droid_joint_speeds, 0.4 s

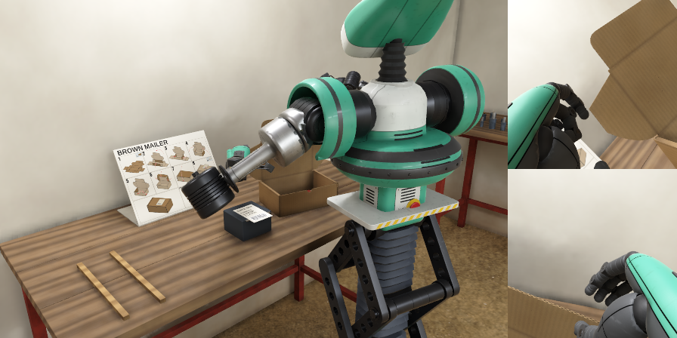R joints 51 42 -43 114 33 -59 59, 566 -78 1195, 38 42 -82, 91 1 42, 32, tips 15 23 124, 21 71 125, 4 70 125, -13 72 122, -27 73 109. L joints 2 64 -27 118 -33 -10 88, 494 189 1035, 63 -32 -71, -63 33 -70, 36, tips 15 -12 112, 15 -82 113, 6 -43 75, -10 -40 66, -21 -39 60. Torso joints 380. Base. Camera -858 767 1559, 86 -39 -34, -42 -91 -3

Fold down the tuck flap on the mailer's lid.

[-0.01, 0.01, 0.00, -0.01, 0.01, 0.02, -0.01, 0.66, 0.000, 0.000, 0.000, 0.000, 0.000, 0.000, 0.000, 0.000, 0.000, 0.000, 0.000, 0.000, 0.000, 0.000, 0.000, -0.01, 0.00, 0.00, 0.01, 0.00, 0.00, 0.00, 0.62, 0.000, 0.000, 0.000, 0.000, 0.000, 0.000, 0.000, 0.000, 0.000, 0.000, 0.000, 0.000, 0.000, 0.000, 0.000, 0.000, 0.000, 0.000, 0.000]
